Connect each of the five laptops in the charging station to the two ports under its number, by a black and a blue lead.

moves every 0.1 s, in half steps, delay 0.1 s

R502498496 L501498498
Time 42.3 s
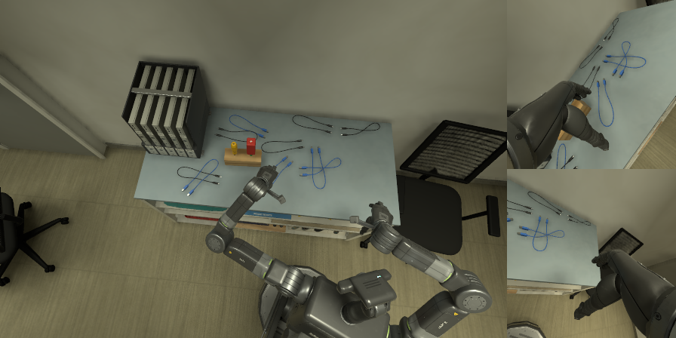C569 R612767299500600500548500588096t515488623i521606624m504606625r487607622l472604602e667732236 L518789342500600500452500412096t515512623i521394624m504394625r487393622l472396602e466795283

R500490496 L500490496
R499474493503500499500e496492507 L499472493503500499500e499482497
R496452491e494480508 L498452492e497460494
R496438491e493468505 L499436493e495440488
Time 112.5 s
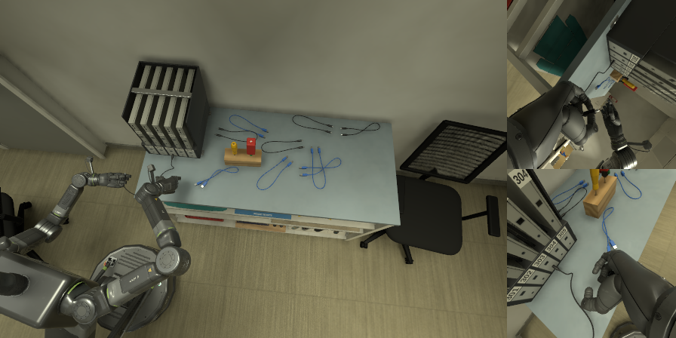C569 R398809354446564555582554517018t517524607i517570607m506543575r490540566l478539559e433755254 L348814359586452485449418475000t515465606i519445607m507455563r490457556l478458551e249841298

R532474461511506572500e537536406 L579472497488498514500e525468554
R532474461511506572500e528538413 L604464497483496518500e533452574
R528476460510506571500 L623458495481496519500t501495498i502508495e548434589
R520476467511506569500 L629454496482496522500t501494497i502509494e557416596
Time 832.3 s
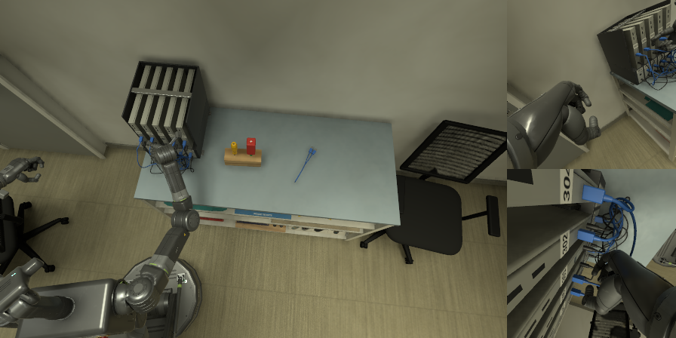C569 R383790386419524553525597494012t517528606i518565608m507543574r490540566l479540559e430801300 L279770349528594521474529408012t517472606i517434608m507456574r490460566l479461559e223776262

R520498395526470477500
R521510384528466477500 L501498498
R541528390522472480500
R570546403514480487500
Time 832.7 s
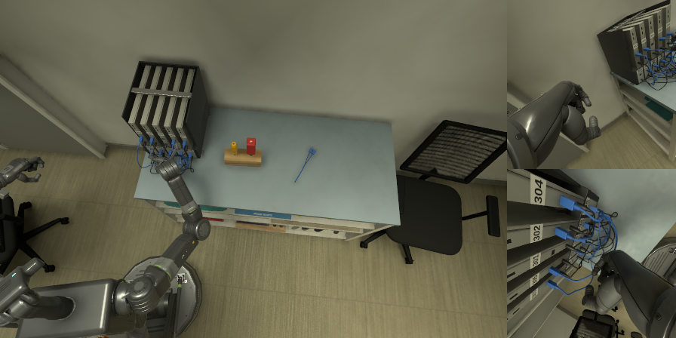C569 R387791367414528542538591515012t517528606i518565608m507543574r490540566l479540559e443809289 L279770349528593521474529408012t517472606i517434608m507456574r490460566l479461559e223776262

R591560419506490494500
R601568429
R591560440
R572544455
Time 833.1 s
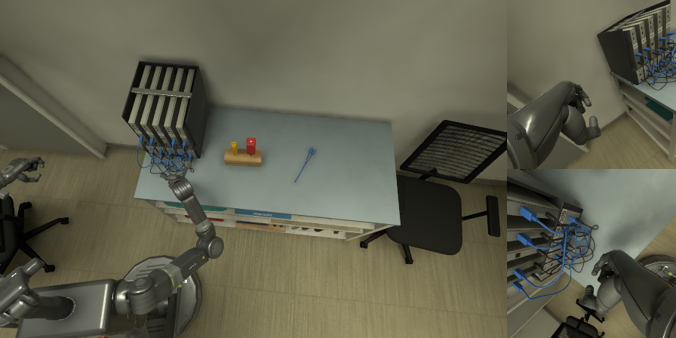C569 R406804350413530538540589521012t517528606i518565608m507543574r490540566l479540559e457817269 L280770349528594521474529408012t517472606i517434608m507456574r490460566l479461559e224776262

R545526472
R520512488
hold
hold
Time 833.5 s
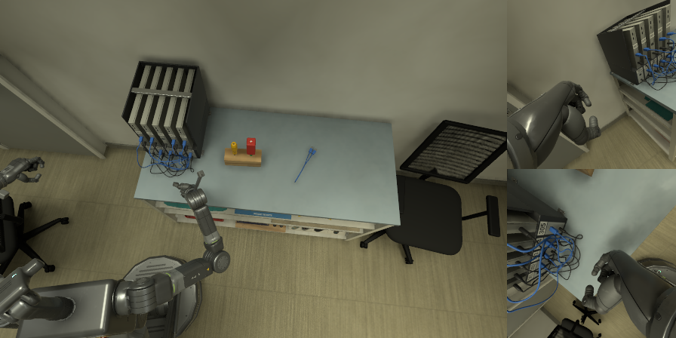C569 R412808347413530538540589521012t517528606i518565608m507543574r490540566l479540559e460818262 L280770349528594521474529408012t517472606i517434608m507456574r490460566l479461559e224776262

hold
hold
hold
B500498500
B500494500
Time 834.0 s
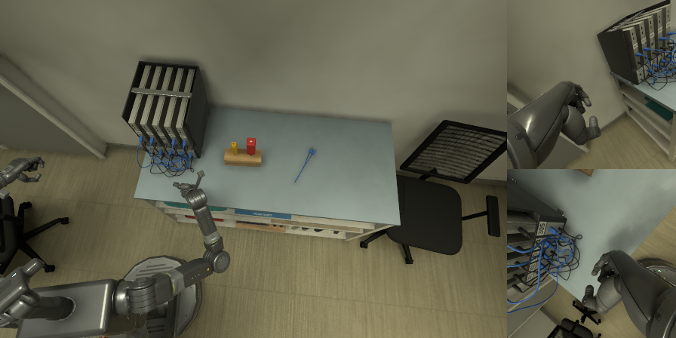C569 R412807347413531538540589521012t517528606i518565608m507543574r490540566l479540559e460818263 L280770349528593521474529408012t517472606i517434608m507456574r490460566l479461559e224776262

B500486499
B500478499
B501471498
B501465498
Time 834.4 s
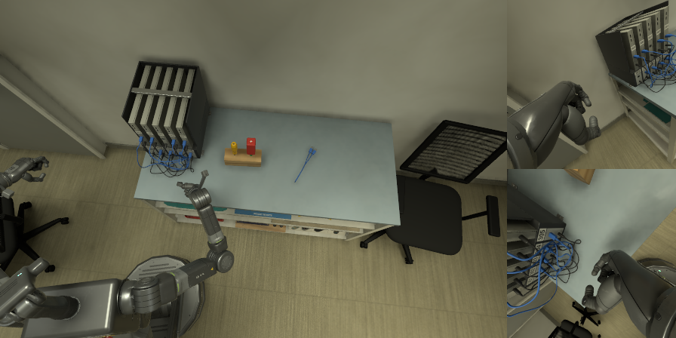C569 R420807348413531538541589521012t517528606i518565608m507543574r490540566l479540559e468818263 L288770350529593521474529408012t517472606i517434608m507456574r490460566l479461559e232776264

B501458498
B501451498
B501446497
B501442497
